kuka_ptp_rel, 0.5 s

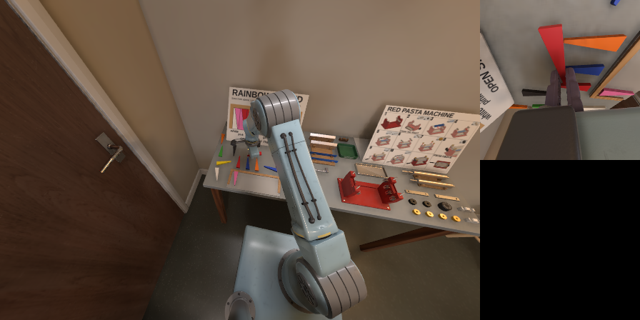R joints -33 53 -9 91 1 43 73, 563 262 45, 0 0 -100, -91 -41 0, 8. Torso joints 526. Camera 13 201 725, 58 13 -80, 22 -98 0

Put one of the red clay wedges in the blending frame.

PTP_REL {A1 -2.38, A2 -7.87, A3 10.63, A4 21.16, A5 -11.81, A6 -16.31, A7 -24.31}
GRIP(0.0)
